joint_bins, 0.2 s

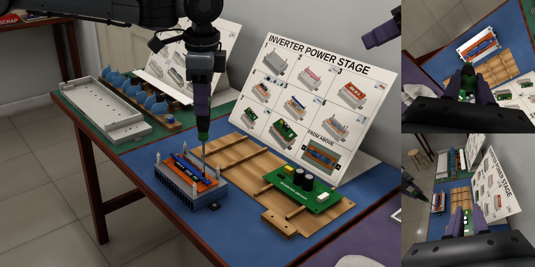R joints 60 59 -93 98 -29 19 -136, 462 -166 381, 12 76 -64, 99 -16 0, 22. L joints -14 17 -47 113 12 -90 -17, 231 63 247, 2 0 -100, 80 59 1, 31. Torso joints 766. Base. Camera -281 -431 601, 62 60 -51, 70 -72 -1

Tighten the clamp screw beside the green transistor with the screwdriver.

128 128 128 128 128 128 128 58 122 124 143 129 86 130 65 61 128 128 128 128
